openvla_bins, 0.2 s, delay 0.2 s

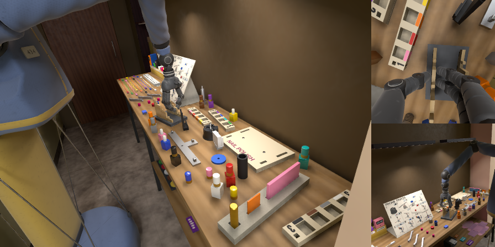R -60 -93 1188, 14 89 44, -76 38 -52, 12, tips 0 -18 177, 15 16 178, -15 17 178. Base. Camera 1323, -13 -89 -45

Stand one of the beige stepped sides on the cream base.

128 128 128 128 128 128 0 128 129 128 128 127 128 128 127 128 128 128 128
